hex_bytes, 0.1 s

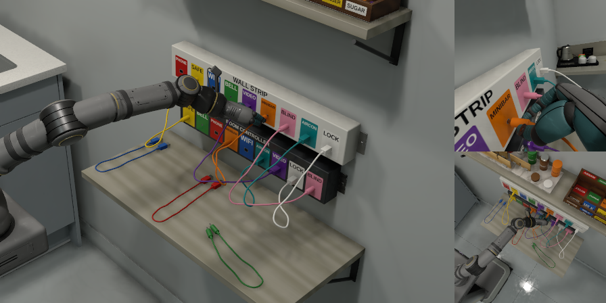R 112 858 1454, 60 56 57, 69 0 -73, 2, tips 12 29 104, 13 49 105, 5 38 53. Base. Camera 1139, 2 55 83, 100 -3 0

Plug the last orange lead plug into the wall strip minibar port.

8087FC806800800800FFF80F8067FD8027EC7F6800800800800800800
